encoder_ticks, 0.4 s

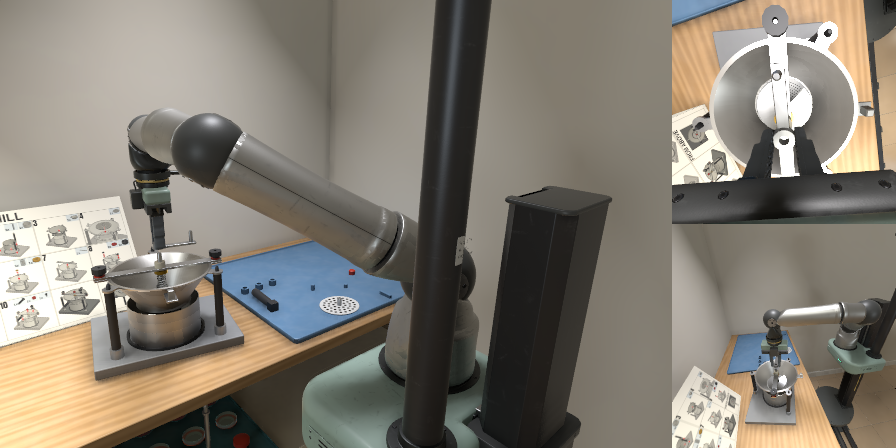R joints -63 59 -77 80 57 85 90, 582 237 241, 0 0 -100, -98 20 0, 22. Torso joints 589. Base. Camera -352 550 567, 72 -63 -29, -65 -76 2
1331,2721,1169,2953,2700,3013,3070,22,589,0,0,2048

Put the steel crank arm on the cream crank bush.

1331,2723,1171,2958,2703,3009,3073,0,589,0,0,2048
